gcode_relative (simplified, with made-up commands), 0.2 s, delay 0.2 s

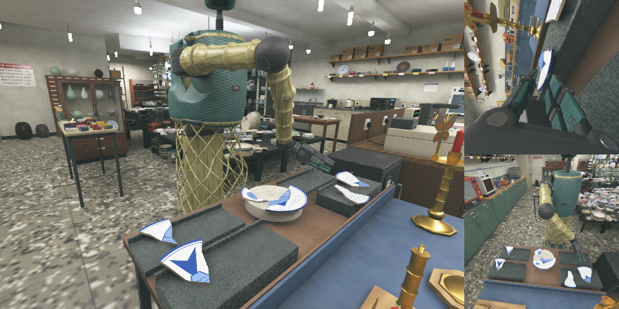R 659 189 889, 88 31 -35, -36 -2 -93, 27. Base. Camera 1130 -772 1213, -75 61 -28, 63 78 2

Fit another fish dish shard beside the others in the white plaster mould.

G91 G1 X6.5 Y2.5 Z-5.9
